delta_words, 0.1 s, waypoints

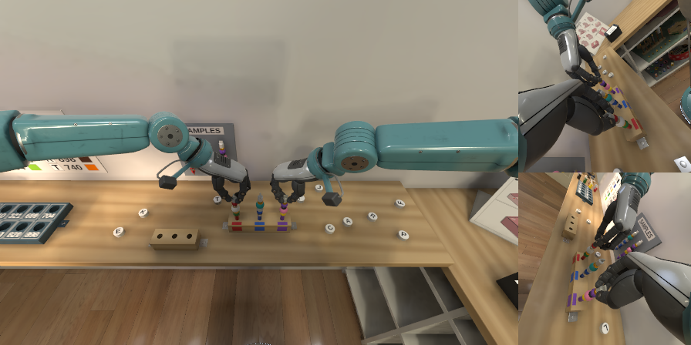R 68 409 316, 1 100 0, -85 1 53, 4, tips 13 38 123, 24 55 125, 6 59 125. L -66 408 320, -1 100 0, -99 -1 -13, 6, tips 16 -37 124, 24 -58 126, 6 -56 125. Base. Head 0 45. Camera 548, 0 71 71, 100 0 0

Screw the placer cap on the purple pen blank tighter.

R left 1 cw 21 close 4t506514495i499494498m500492496 L right 1 cw 21 close 6t498494498i499508497m500500500 B499500500 E499500
